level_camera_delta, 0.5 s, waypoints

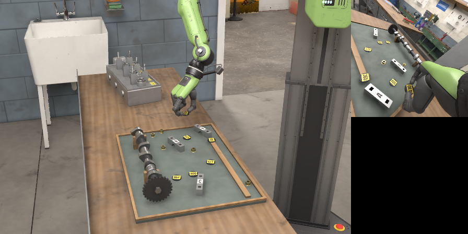R 25 625 1334, 0 100 1, -74 0 -67, 13, tips 18 27 107, 17 65 108, 6 45 63, -10 42 56. Base. Camera 1562, -1 43 90, 100 1 0

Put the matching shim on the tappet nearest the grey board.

R500436501499500499487t500505497i501493497m500500500r500500500 B500500500
